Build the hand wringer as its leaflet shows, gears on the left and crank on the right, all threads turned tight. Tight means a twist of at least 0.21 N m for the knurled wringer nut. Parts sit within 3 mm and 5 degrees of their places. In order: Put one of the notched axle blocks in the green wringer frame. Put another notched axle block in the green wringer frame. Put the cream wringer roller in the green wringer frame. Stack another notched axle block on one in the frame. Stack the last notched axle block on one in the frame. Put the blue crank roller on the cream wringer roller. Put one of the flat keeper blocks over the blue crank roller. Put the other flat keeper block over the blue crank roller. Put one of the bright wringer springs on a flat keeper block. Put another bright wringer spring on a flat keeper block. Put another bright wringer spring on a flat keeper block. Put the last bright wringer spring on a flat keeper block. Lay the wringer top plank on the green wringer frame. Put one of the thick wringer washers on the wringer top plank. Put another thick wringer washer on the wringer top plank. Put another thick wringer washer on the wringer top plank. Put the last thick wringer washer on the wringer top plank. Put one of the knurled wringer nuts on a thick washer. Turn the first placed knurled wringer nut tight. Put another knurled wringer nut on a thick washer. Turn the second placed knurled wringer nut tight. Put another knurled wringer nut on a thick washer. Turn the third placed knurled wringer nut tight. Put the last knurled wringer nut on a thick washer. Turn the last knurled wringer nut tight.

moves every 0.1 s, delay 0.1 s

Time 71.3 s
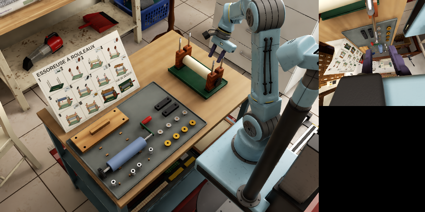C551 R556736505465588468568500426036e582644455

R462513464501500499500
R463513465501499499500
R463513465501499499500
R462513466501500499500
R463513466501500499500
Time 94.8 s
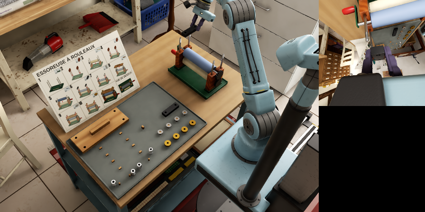C551 R541733555464587466568499426025e573671494

hold
hold
hold
hold
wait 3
R495503501
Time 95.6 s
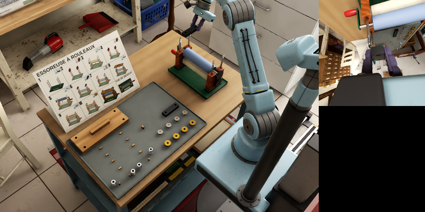C551 R541734557464587466568500426025e573672495

R490506502500500499500
R487508503501500499500
R488507502
R493507501
R497506500500499500500
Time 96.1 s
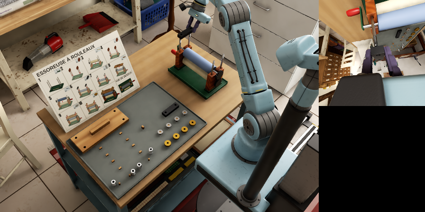C551 R536737558465588467568500426025e570674496

R500505500
R500506500500500500500
R500515500
R500524500
R501532500
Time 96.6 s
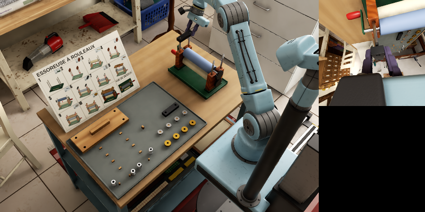C551 R536744558465588467568500427025e569676497

R501535500
R500530500
R500523500
R500512499
R500506499
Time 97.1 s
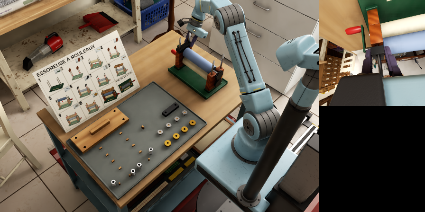C551 R536759558465588467568500427025e567681501

hold
hold
hold
R500501500501500499510
hold
hold
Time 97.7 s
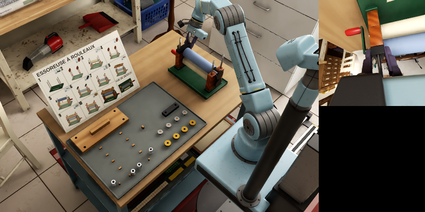C551 R536760557465588467568500427026e567682501

hold
hold
R500499501
R500498503
R506492509
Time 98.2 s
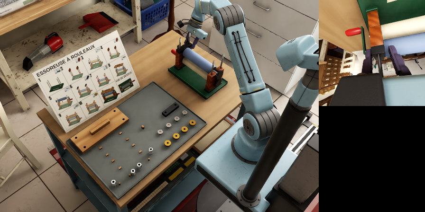C551 R536760558465588467568500427035e567682501

R513483514
R517475516
R516470514
R510468509
R503467502
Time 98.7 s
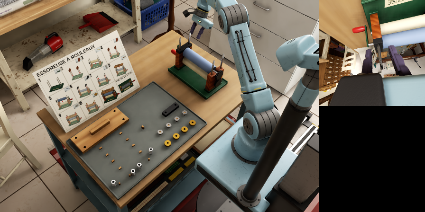C551 R543748565465588468568500427035e571682503

R497468492
R495471484
R493483475
R490497468
R487512461
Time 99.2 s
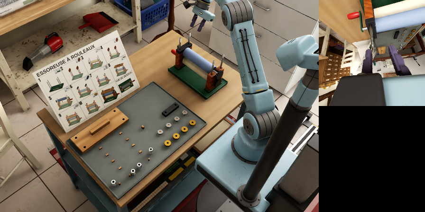C551 R540735557465588468568500427035e572673496

R487522458499499500500
R487527458
R487528457
R487527458500500501500
R487528459
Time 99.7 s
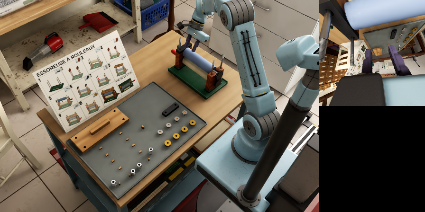C551 R533748534465588467569500427035e568663483

R487529458
R487528458
R487528458
R487529458499499500500
R487528458
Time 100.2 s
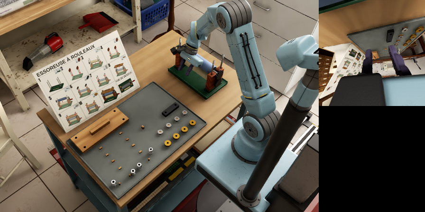C551 R526764511464587467569500427035e563659475

R487528458
R487528458
R489525462
R492520470e487506498
R494513480e489505498
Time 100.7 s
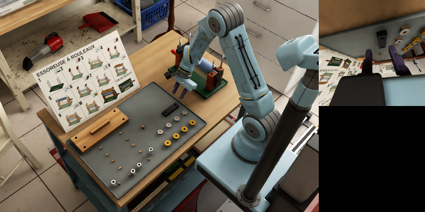C551 R519778489464587466569500428035e556661473

R496507489
R498504494
hold
hold
R500500500
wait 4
R500509499
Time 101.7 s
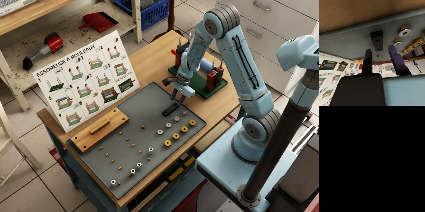C551 R517781484464587466569500428035e553663472

R501518499
R501519499
R501514499
R501510499
R501506499
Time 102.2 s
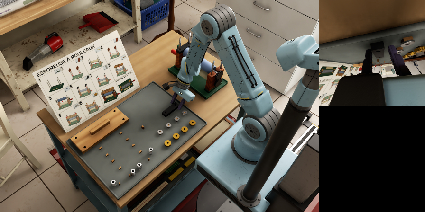C551 R518788484464587466569500428035e551667477

hold
hold
R500501500500500500465
hold
hold
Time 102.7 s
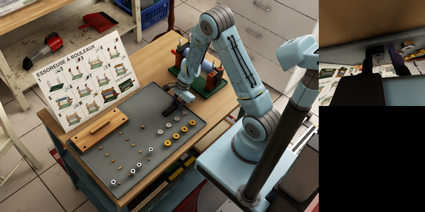C551 R518790483464587466569500428034e550668478

hold
hold
hold
hold
hold
R499488500
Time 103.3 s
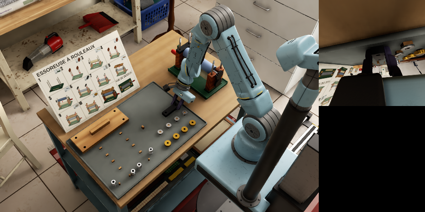C551 R518790483464587465569500428025e550668478

R499474500
R500459499
R501451500
R500447500
R500445500
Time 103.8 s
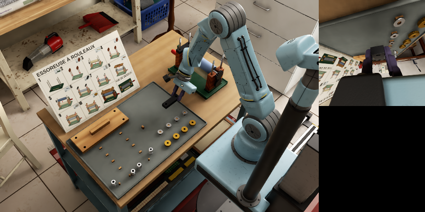C551 R518771483464587466569500428025e556658467

R502447502
R506447504
R515452509499500501500
R524458514
R533467519
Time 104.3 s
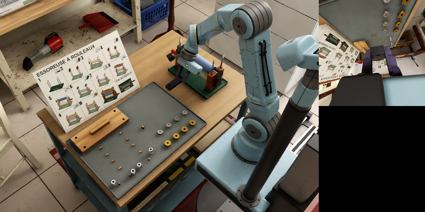C551 R523743486464587466569500428025e571646452

R538476522
R542484526500501500500
R545490527
R545494527
R545494527
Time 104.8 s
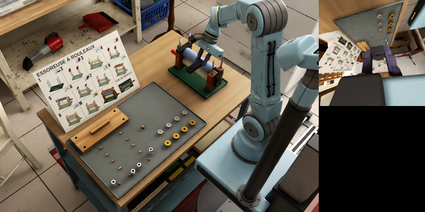C551 R545733499464587466568500427025e581643450

R545494527500501500500
R545495526
R544498526
R541501525499501500500
R530504518
